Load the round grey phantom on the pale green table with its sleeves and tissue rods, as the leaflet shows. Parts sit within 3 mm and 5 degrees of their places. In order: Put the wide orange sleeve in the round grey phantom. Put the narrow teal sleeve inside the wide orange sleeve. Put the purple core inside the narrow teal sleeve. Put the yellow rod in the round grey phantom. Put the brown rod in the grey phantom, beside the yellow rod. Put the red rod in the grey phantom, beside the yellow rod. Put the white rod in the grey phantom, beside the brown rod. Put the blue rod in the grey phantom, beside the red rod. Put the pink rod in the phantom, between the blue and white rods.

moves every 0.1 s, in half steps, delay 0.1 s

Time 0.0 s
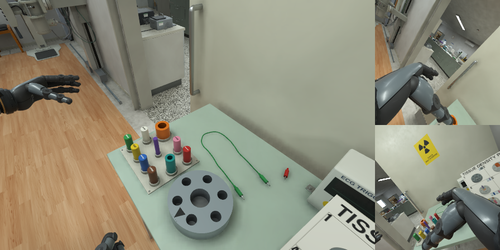C542 R466564264472529592594489533096t517487622i529606624m506607625r482607621e398595159 L416572374593530522525497403096t517513622i529394624m506393625r482393621e304601312

hold
B505500500
B518500500
B533500500
B545500501
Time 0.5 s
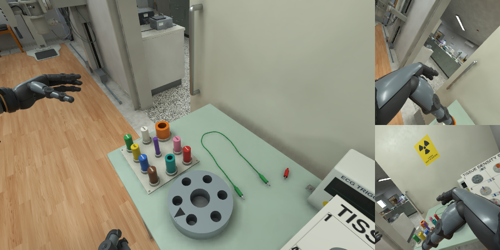C542 R473564268472529592594488532096t517487622i529606624m506607625r482607621e404595162 L423572377593530522524497403096t517513622i529394624m506393625r482393621e311601315

B551500501
B549500501
B539500501
B524500501
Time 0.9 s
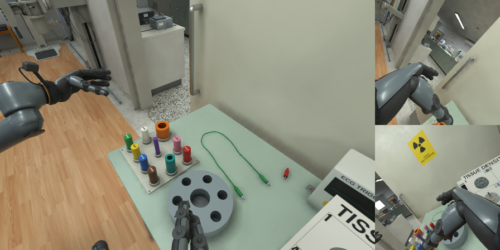C542 R492565276471529591594489533096t517487622i529606623m506607625r482607621e423595170 L442573385592531522525496403096t517513622i529394624m506393625r482393621e329601323

hold
hold
hold
hold
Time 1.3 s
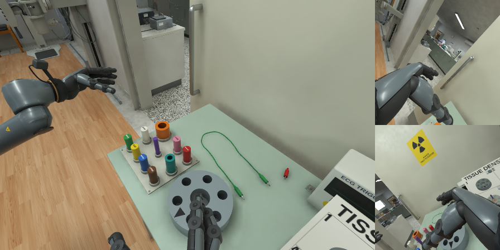C542 R492564276471529591594489533096t517487622i529606623m506607625r482607621e425595171 L441572386593530523525497403096t517513622i529394624m506393625r482393621e331601324

hold
hold
hold
hold
